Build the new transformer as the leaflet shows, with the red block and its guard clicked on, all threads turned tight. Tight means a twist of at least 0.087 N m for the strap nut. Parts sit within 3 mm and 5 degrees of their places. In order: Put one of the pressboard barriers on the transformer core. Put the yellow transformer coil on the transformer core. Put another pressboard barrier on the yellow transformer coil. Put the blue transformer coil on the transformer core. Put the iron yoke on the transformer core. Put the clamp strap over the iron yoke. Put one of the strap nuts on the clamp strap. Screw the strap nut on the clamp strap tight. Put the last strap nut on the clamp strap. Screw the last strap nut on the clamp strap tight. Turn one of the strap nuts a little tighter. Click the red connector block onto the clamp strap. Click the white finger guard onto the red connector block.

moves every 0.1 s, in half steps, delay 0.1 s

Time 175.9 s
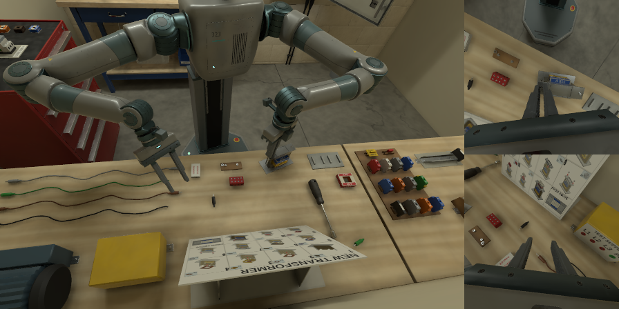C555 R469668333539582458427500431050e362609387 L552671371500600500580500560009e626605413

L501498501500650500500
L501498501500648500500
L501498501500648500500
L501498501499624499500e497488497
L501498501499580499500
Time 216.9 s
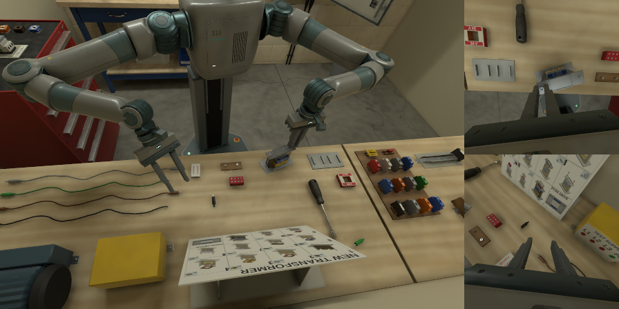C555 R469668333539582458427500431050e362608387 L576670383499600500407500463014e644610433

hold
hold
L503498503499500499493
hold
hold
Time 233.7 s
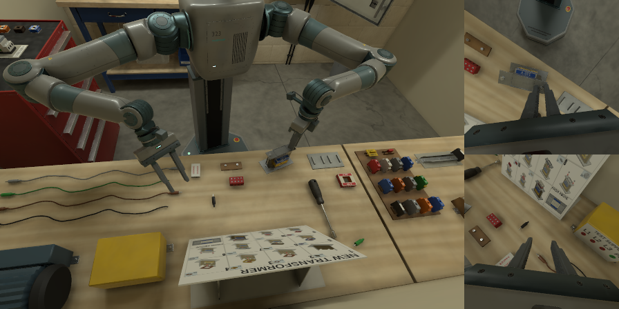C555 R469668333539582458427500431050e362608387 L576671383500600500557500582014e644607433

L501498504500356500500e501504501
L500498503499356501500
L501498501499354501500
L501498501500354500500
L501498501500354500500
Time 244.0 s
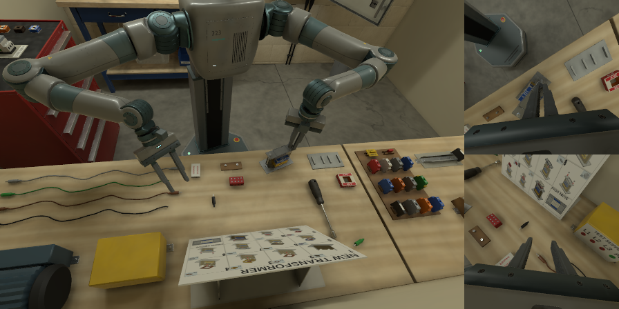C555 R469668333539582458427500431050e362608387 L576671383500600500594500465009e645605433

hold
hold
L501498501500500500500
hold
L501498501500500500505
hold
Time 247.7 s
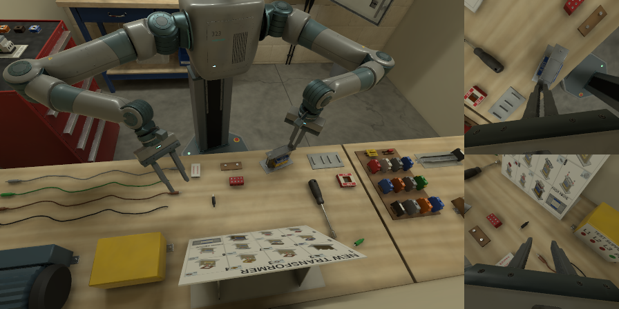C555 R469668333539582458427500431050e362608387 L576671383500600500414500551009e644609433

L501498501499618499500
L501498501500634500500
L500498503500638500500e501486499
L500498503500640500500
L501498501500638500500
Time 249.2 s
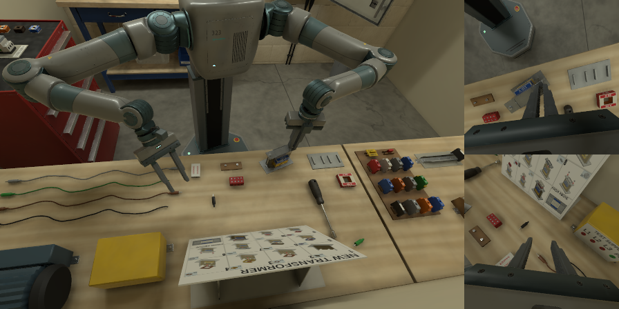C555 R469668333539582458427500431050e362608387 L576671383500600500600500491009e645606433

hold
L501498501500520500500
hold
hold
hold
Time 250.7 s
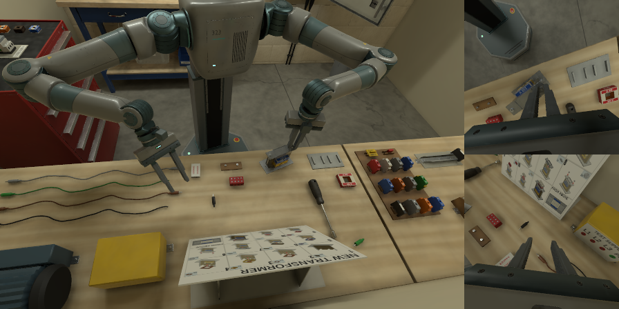C555 R469668333539582458427500431050e362607387 L576671383500600500600500503014e645606433

L501498501499366501500
L501498501501366501500
L500498503501366501500
L500500503501366501500
L500498503500366500500e499504499
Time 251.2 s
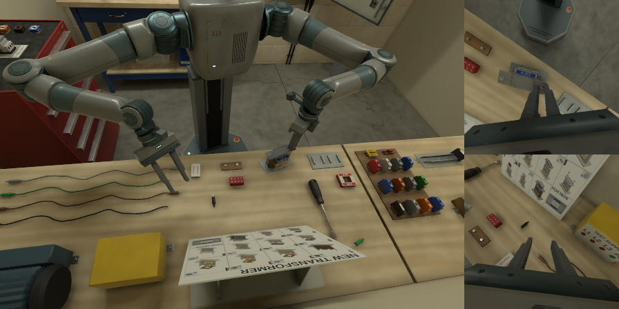C555 R469668333539582458427500431050e362608387 L576671383500600500557500582014e645607433

L503498503500366500500
L503498503500364500500
L501498504500364500500
L500498503500364500500
L500498503500366500500e499504499
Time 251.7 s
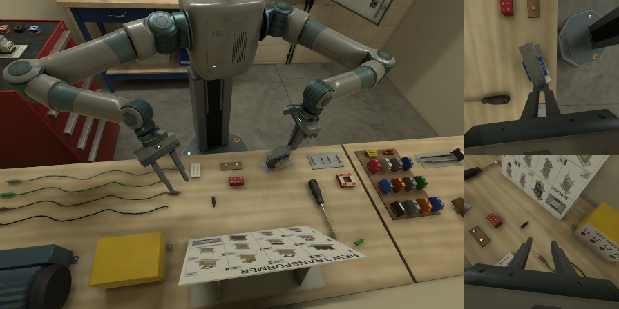C555 R469668333539582458427500431050e362608387 L576671383500600500466500594014e645608433

L501500501500382500500
L501500501500408500500
L501500501500440500500
L500498503
hold
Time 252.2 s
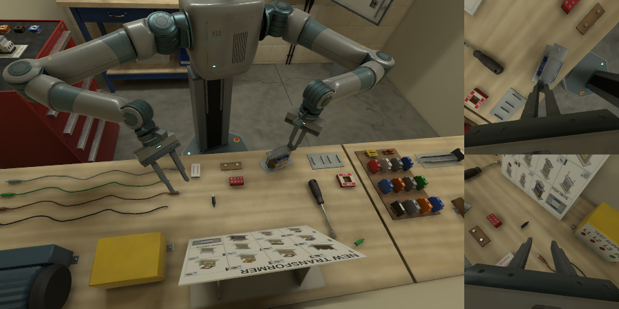C555 R469668333539582458427500431050e362608387 L576671383500600500414500551014e644609433

hold
L501498504499500499486
hold
hold
hold
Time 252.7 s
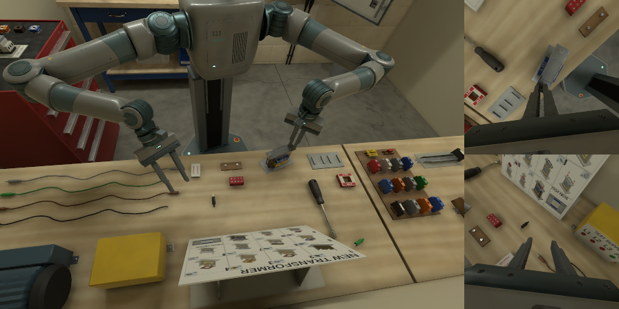C555 R469668333539582458427500431050e362608387 L576671383500600500413500549009e644609433

L501498501500524500500
L501498501500566500500
L501498501500606500500
L501498501500630500500
L501498501500640500500e504490502
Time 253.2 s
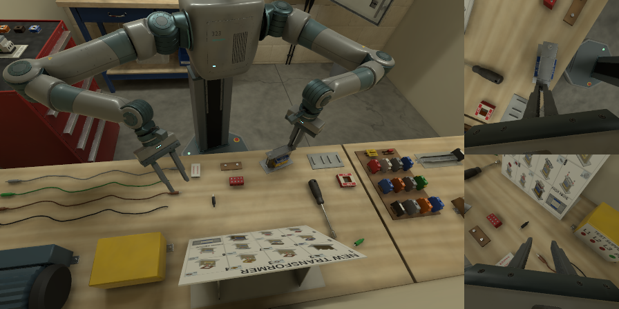C555 R469668333539582458427500431050e362608387 L576671383500600500436500577009e644609433

L501498501500642500500
L501498501500644500500
L501500501500644500500
L501498501500620500500
L501498501500576500500
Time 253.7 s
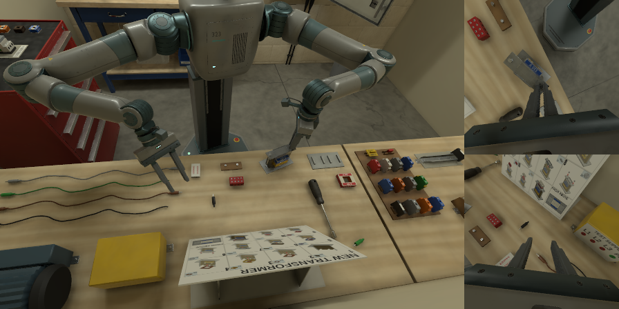C555 R469668333539582458427500431050e362609387 L576671383500600500530500595009e645607433

L501498501500536500500
hold
hold
hold
L501498501499508501500
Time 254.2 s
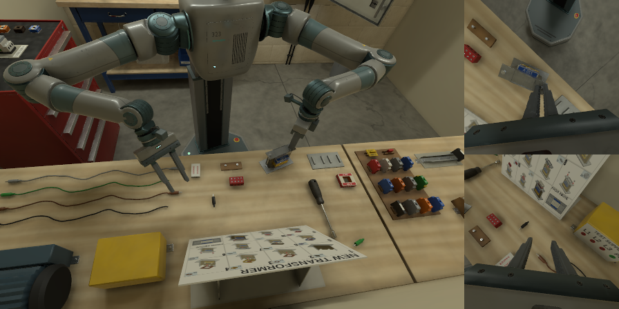C555 R469668333539582458427500431050e362609387 L576671383500600500551500586009e645607433

L501498501499514501500
L501498501499514501500
hold
hold
L501498501499502499500
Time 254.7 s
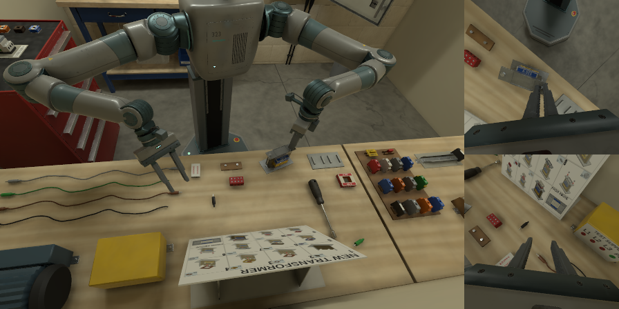C555 R469668333539582458427500431050e362609387 L576671383499600500557500582009e645607433

hold
hold
L501498501500500500510
L501498501500500500505
hold
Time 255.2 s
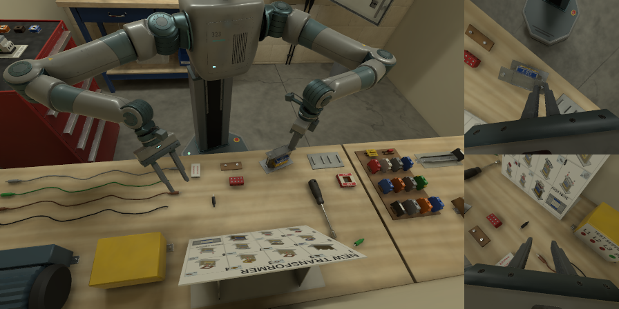C555 R469668333539582458427500431050e362609387 L576671383500600500557500582019e645607433

hold
L498498504500498500500
L497490503500494500500
L487484498500476500500
L474480489500448500500e483488475
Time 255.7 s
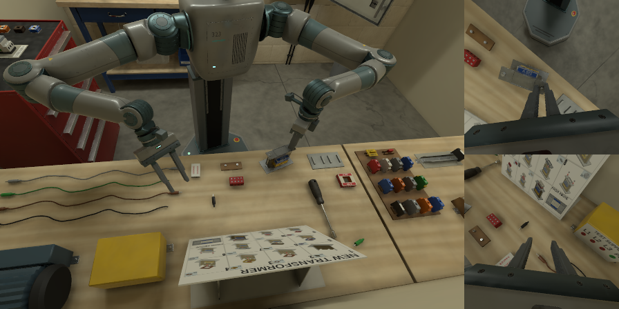C555 R469668333539582458427500431050e362609387 L576671383500600500556500583014e644607433

L457482480500418500500e468492459
L443488474499392499500e458496449
L435492471499378499500e450502443
L432496470499372501500e448500444
L432498470499370501500e448504447
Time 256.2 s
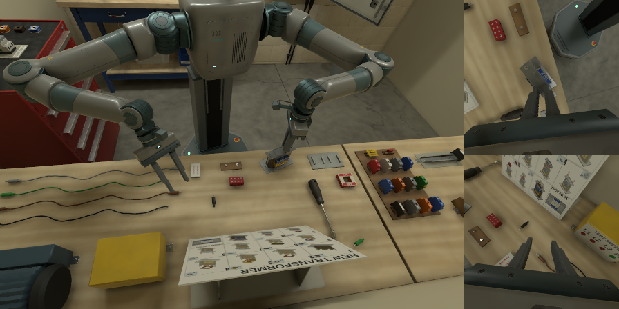C555 R469668333539582458427500431050e362608387 L566668378500600500495500600014e638606425

L435498471499370501500
L440498474500384500500
L453498478500408500500
L468498486499438501500
L485498495497466500500
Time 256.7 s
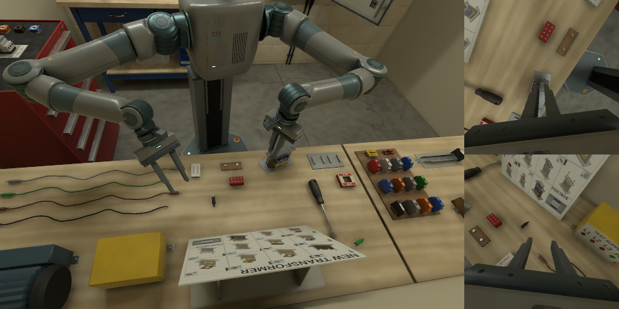C555 R469668333539582458427500431050e362608387 L554668372500600500425500566014e628606415

hold
hold
hold
hold
L499506501501496501500
L499512501501494501500
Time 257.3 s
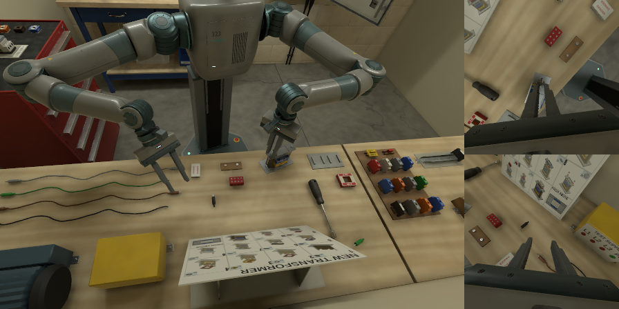C555 R469668333539582458427500431050e362608387 L552668371500600499419501558014e626607413

L499516501
L500516503
L500510503500498500500
hold
L501500501
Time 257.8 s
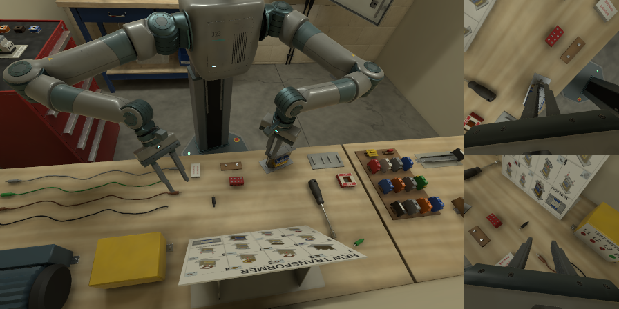C555 R469668333539582458427500431050e362608387 L552671371500600500417500556014e626609413

L501500501500500500486
hold
hold
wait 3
L501498501500532500500
L501498501500566500500
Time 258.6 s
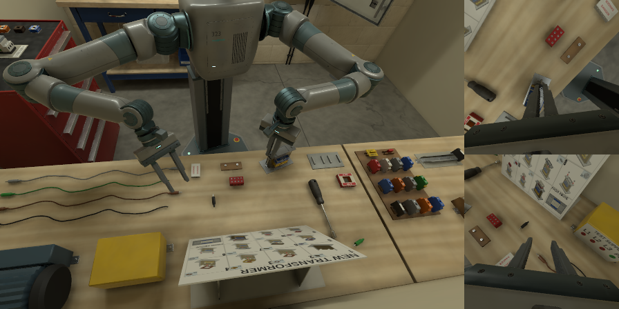C555 R469668333539582458427500431050e362608387 L552671371500600500417500556009e626609413

L501498501500592500500
L501498501499602501500
L501498501499604501500
L501498501499606501500
L501498501500606500500
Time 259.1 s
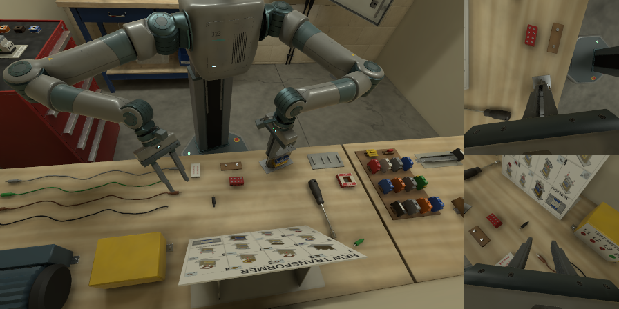C555 R469668333539582458427500431050e362608387 L552671371500600500460499592009e626608413

L501498501500606500500
L501498501500604500500
L501498501499600501500
L501498501499572501500
hold
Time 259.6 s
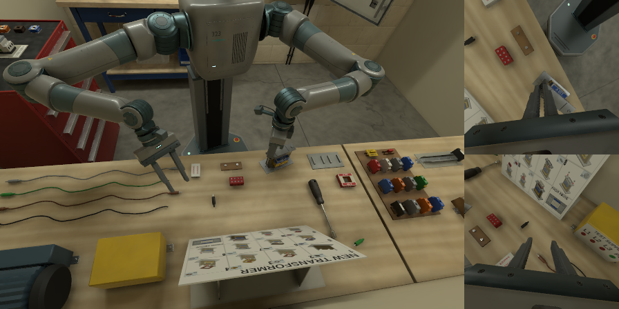C555 R469668333539582458427500431050e362608387 L552671371500600501532499595009e626607413

hold
hold
L501498501500502500500
hold
hold
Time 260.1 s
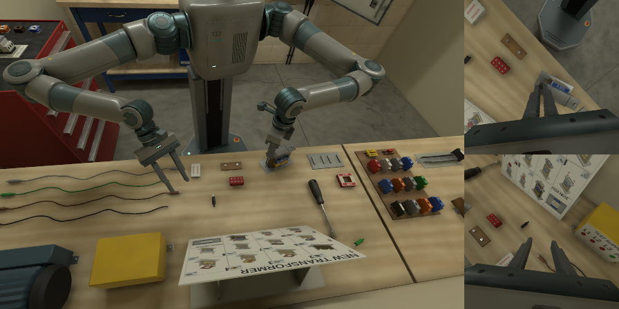C555 R469668333539582458427500431050e362608387 L552671371500600501548499588009e626607413

hold
L501498501499500499510
L501498501499500499505
hold
L501500501
L499494501
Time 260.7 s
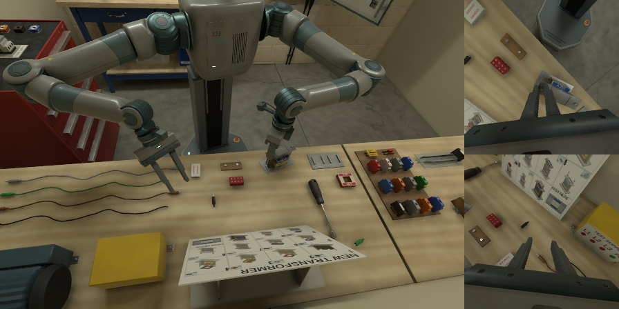C555 R469668333539582458427500431050e362608387 L552671371500600501548499588014e626607413

L497484500500498503500
L486474494502492509500
L469470485506482516500
L449480471512470527500
L428498460514458539500
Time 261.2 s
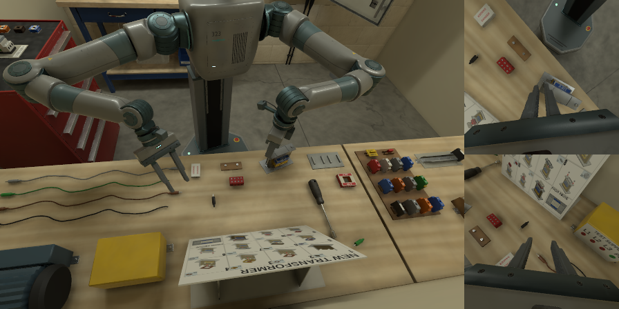C555 R469668333539582458427500431050e362608387 L549668369495600502543500590014e625606413

L416518453515450549500e482564495
L410532447512446554500e487580504
L410540444508446555538e492588512
L412546443504446554500e494598520
L423546446501452548500
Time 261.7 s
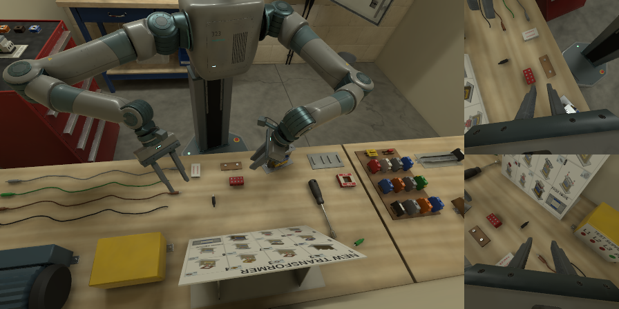C555 R469668333539582458427500431050e362608387 L532673359461592504510500599044e622618412

L441540457499464537500
L460528472498476524500
hold
L492506497
hold
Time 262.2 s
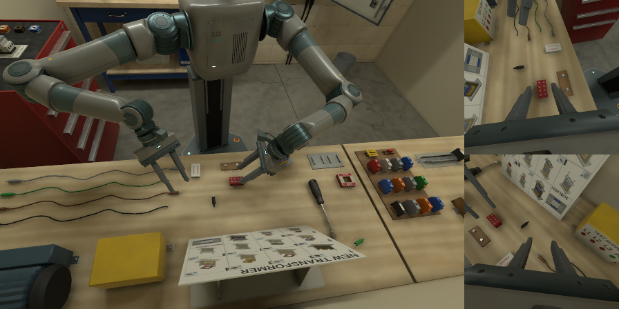C555 R469668333539582458427500431050e362608387 L522679351443582494489500599052e620632415

hold
hold
L499506501
L494518503
L489534502
L484544501
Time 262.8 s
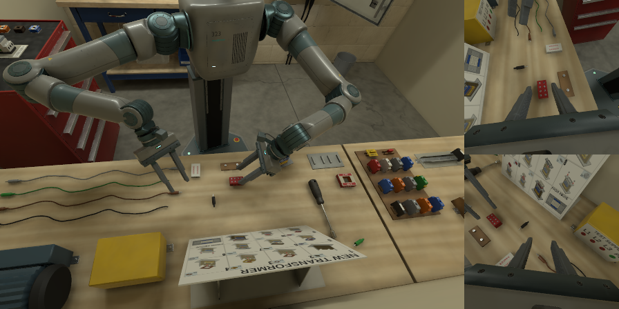C555 R469668333539582458427500431050e362608387 L521680351443582494489500599052e620633415

L484546501499502501500
L486540499
L491528502
L496516501
hold
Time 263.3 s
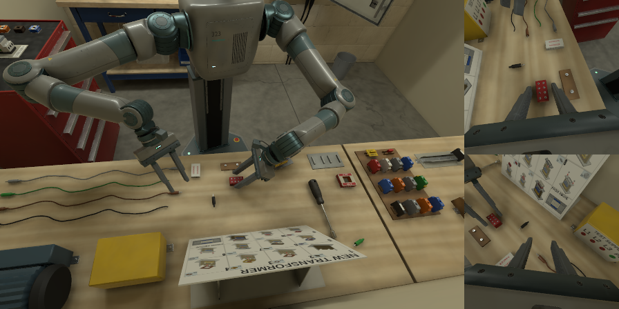C555 R469668333539582458427500431050e362608387 L518689351443582494490500599052e617638415

hold
L500500503
L500498503500500500465
hold
hold
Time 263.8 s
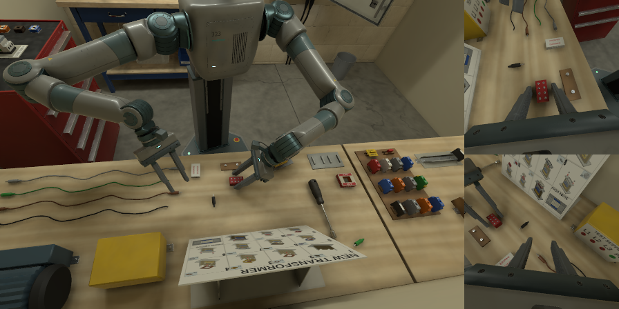C555 R469668333539582458427500431050e362608387 L518690351443582494490500599051e617638416

hold
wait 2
L503486503
L508470506500498500500
L521440514500496500500
L537410523500492500500
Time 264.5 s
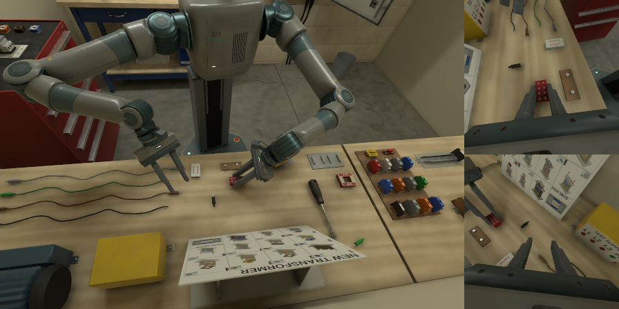C555 R469668333539582458427500431050e362608387 L518689351443582494490500599029e617638415

L561386536500488500500
L582378550500484500500
L602386561501480501500
L616400570501478501500
L629426574501474501500
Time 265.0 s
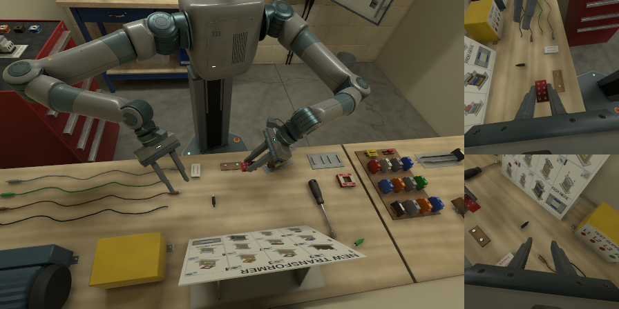C555 R469668333539582458427500431050e362608387 L530668358444582488480501598029e631627422

L636452579500472500500
L636490579501472499500
L627518576503474500500
L602534561503480500500e560506618
L573534544501486501500e539504586
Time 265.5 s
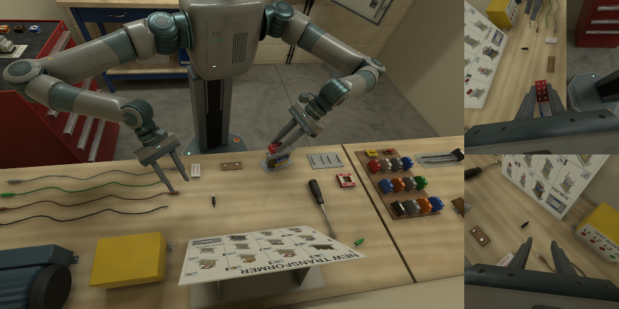C555 R469668333539582458427500431050e362608387 L557660373447582478462501593029e651622447

L540524526
hold
hold
hold
hold
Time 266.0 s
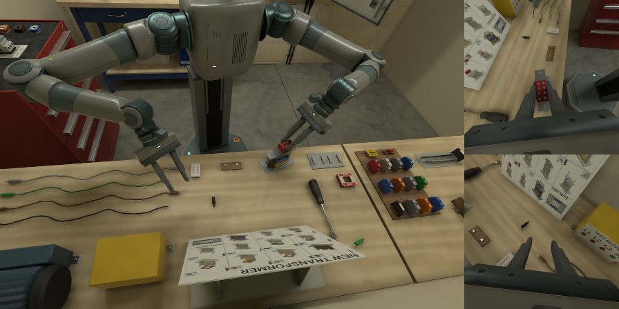C555 R469668333539582458427500431050e362608387 L566665378448582475457500590029e656623459

L492502497499500499500
L482506492
L478508491
L482508492499498499500
L490510498
L496512501
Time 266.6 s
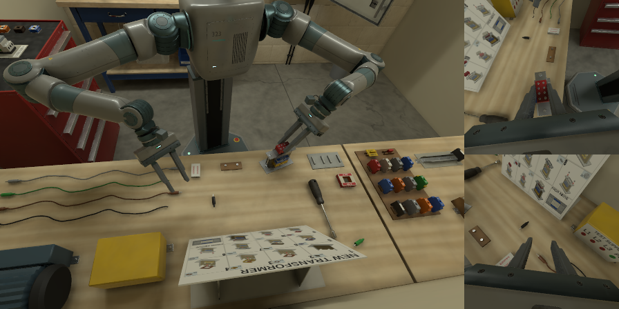C555 R469668333539582458427500431050e362608387 L563666376448582475456500590029e655624456

L500510503
hold
hold
hold
L500502503
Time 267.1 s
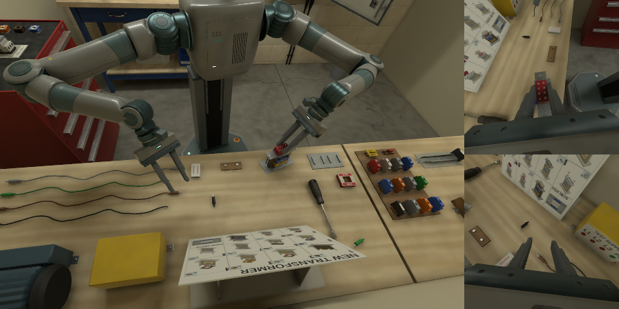C555 R469668333539582458427500431050e362608387 L563668376449582474456501590029e654625456

L500506503
L499510501
L499516501
L499520501
L499522501
hold
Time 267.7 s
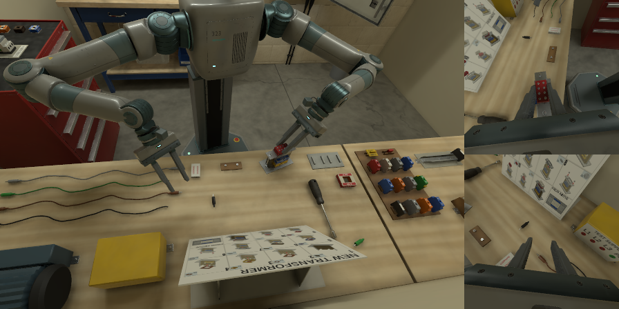C555 R469668333539582458427500431050e362608387 L563668376448581473456501590029e654625456

L499522501
hold
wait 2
L499516501
L500510503
L500504503
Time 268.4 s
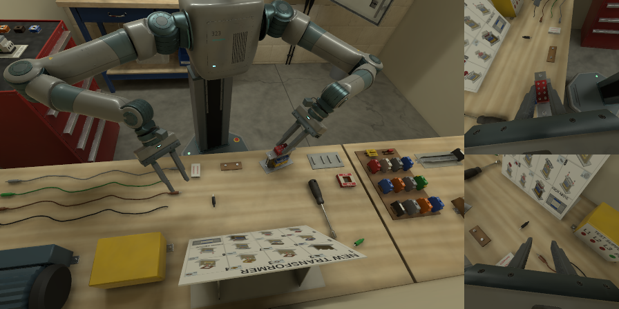C555 R469668333539582458427500431050e362608387 L562668376448581474456501590029e654625456

L501498504
L501496504
L501494501
hold
hold
hold
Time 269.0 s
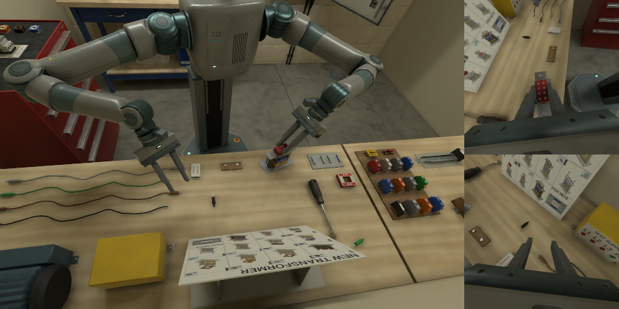C555 R469668333539582458427500431050e362608387 L562668376448581474456501590029e654625456

hold
L500498503500500500500
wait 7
L500498503500500500513
hold
hold
hold
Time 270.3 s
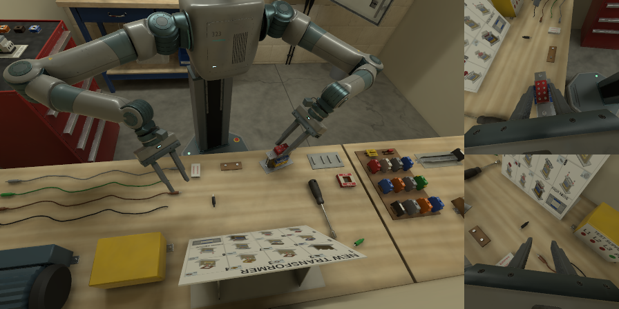C555 R469668333539582458427500431050e362608387 L562668376448581474456501590042e654625456

R501498504500498500534 L503496503
R504500516500490500500 L507482505
R510502532501476501500 L518468508501494499500
R516510556501454501500 L543456514501482499500
R524516576503436503500 L570456520500464500500
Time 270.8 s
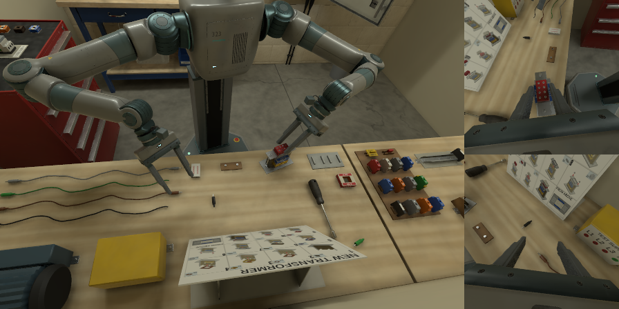C555 R470668336542582462433500426084e361608388 L564666377449582474455500589042e655624456

R525524589503422503500 L598468526500444500500
R527530594501414504500 L615486530500428500500
R526538596501412504500 L626502530500418500500
R525544592501418504500 L629512531500414500500
R518542576500432503500 L629524531500414500500
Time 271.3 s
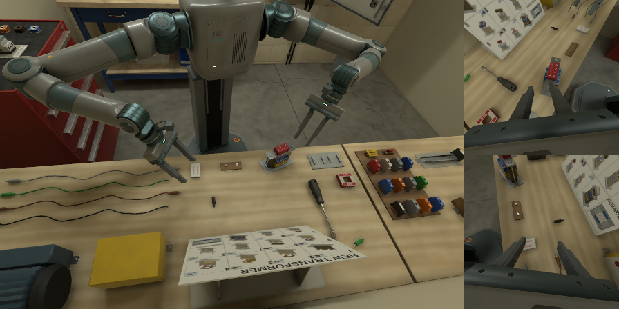C555 R475675353553584490481500402084e360608390 L585661382465582455421500562042e662619474

R513534559501452501500 L623530533500418500500e511492588
R507520534500472500500 L604532530500434500500e506494568
L576526523500452500500
L545518513
L521508508500488500500
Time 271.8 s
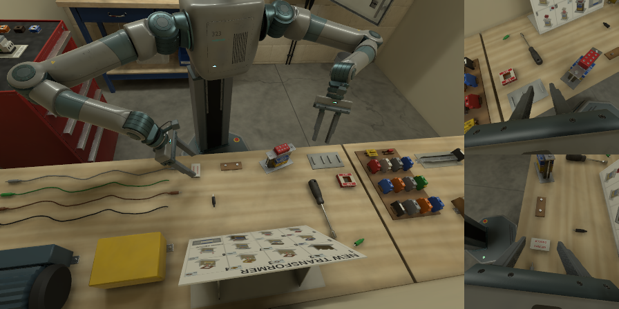C555 R477680362553585504508500400084e362611387 L606667387489582444402500518042e664617492

hold
L500500503
hold
hold
L499498501
hold
R499500501 L497498500
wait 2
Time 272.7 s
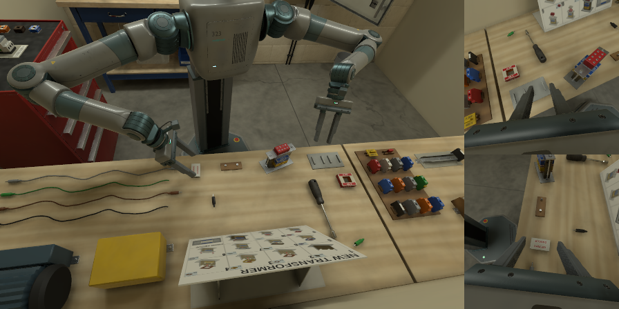C555 R477680362553585505509500400084e362611387 L608668387491582443401500515042e664618494

R499498501
L499498501
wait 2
R501504501
R504512504
R508526506
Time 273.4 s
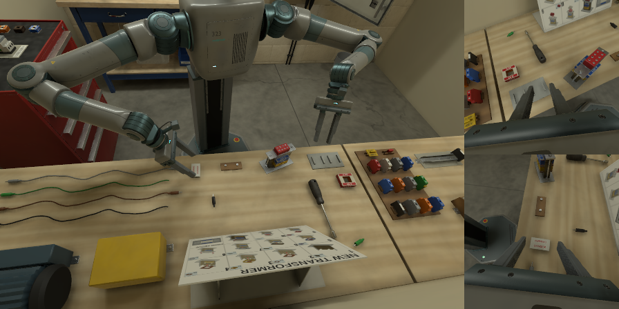C555 R477681362553585505509500400084e362611387 L607668387491582443401500515042e664618493

R511540506
R514548506
R513546505
R511534503e513510485
R506522503e507504490
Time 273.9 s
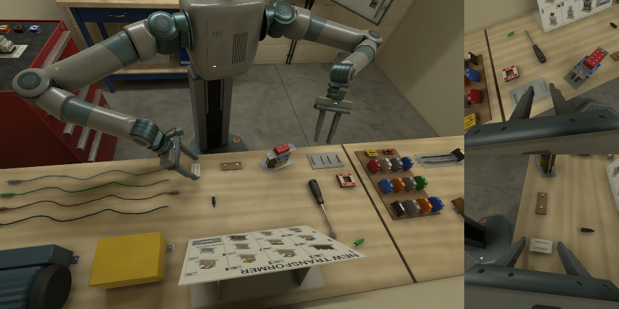C555 R479689363553585505509500400084e364615385 L607668387491582443401500515042e664618493

hold
hold
hold
R500498500500500500465
hold
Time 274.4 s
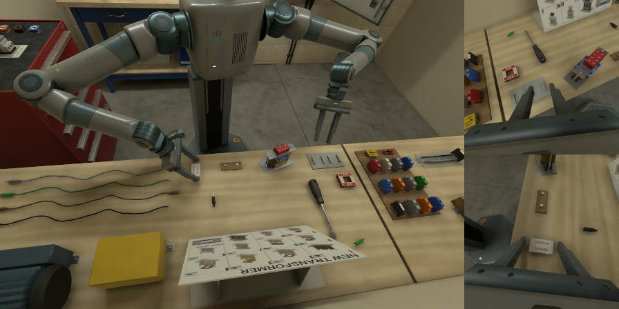C555 R480691363553585505509500400084e365615384 L607668387491582443401500515042e664618493

hold
R500498503
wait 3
R503488500499502501500
R510474499
R537452493500508500500
